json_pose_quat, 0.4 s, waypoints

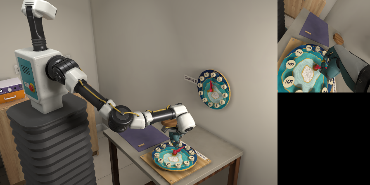R 376 -534 889, 1 1 -100, 52 86 1, 2, tips 18 35 106, 18 58 107, 7 45 63, -10 43 56, -22 42 51. Base. Camera -584 -1231 1729, 65 64 -41, 69 -72 -4
{"arm": {"position": [0.376, -0.534, 0.889], "rotation": [0.004, 0.268, 0.963, 0.004], "gripper": 0.002, "thumb": [0.018, 0.035, 0.106], "index": [0.018, 0.058, 0.107], "middle": [0.007, 0.045, 0.063], "ring": [-0.010, 0.043, 0.056], "little": [-0.022, 0.042, 0.051]}, "base": [0.000, 0.000, 0.000]}

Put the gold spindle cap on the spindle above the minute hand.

{"arm": {"position": [0.372, -0.549, 0.881], "rotation": [0.002, 0.264, 0.965, 0.003], "gripper": 0.000, "thumb": [0.018, 0.039, 0.103], "index": [0.019, 0.053, 0.104], "ring": [-0.010, 0.042, 0.056]}, "base": [0.000, 0.000, -0.001]}
